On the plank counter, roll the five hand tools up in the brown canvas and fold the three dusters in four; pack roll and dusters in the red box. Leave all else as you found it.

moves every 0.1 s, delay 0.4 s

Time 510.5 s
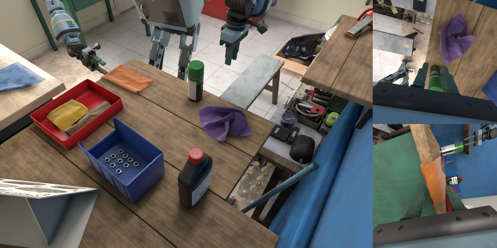C549 R397691507579513441511401492050e329627587 L538634439500600500440500420031e577598503

hold
hold
hold
R500500500499500499500
R501500499498500497500
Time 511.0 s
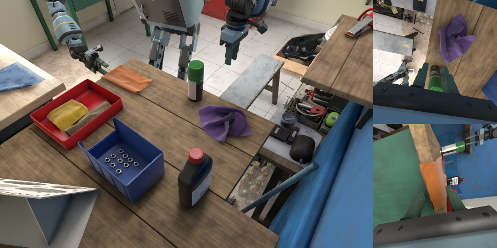C549 R401692505579513441511401492050e330629584 L538634439500600500440500420031e577598503

R501500499497500495500
R502499499496500494500
R502499498496500494500
R503499498495500494500e506509493
R503500498495500494500
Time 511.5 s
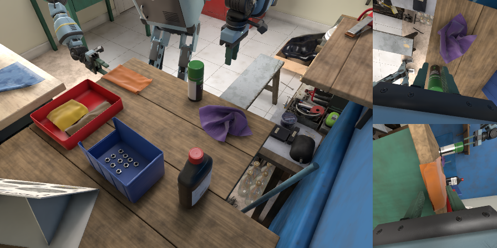C549 R401692504580510440508401494050e331631584 L538634439500600500440500420031e577598503

R504500497496500494500
R504499497496500495500
R503498498496500495500
R502496498
R501496499
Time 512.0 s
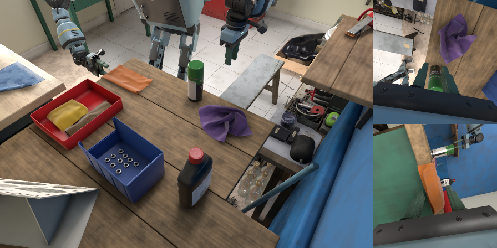C549 R403692503580496440497400502050e333636582 L538634439500600500440500420031e577598503

R500496499
R500498500
R500498500
hold
hold
